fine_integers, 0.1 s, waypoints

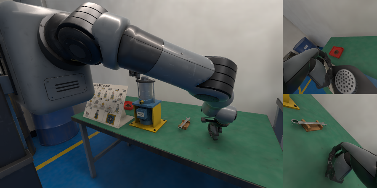R 627 -388 -1, 0 0 -100, 93 38 0, 1, tips 18 33 107, 25 57 108, 6 45 64, -14 43 56. L 568 74 314, 0 -1 -100, -45 -89 0, 0, tips 17 -35 107, 25 -58 110, 6 -44 72, -13 -40 64. Base. Camera -94 -499 456, 74 61 -27, 62 -78 -8
62730,-38798,-141,-17498,-26049,-15,117,1774,3297,10715,2483,5670,10842,560,4456,6380,-1359,4312,5624,56790,7443,31354,30514,-7304,82,0,1716,-3472,10745,2490,-5780,10951,560,-4366,7191,-1315,-4013,6421,0,0,0

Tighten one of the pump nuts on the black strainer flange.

62710,-38795,-315,-17504,-26060,4,85,1896,3889,10577,2388,5007,10490,560,4458,6370,-1338,4225,5618,56931,7491,31238,27893,-14342,62,0,1856,-4247,10441,2489,-4968,10456,560,-4366,6891,-1315,-4013,6121,-4,-1,-6
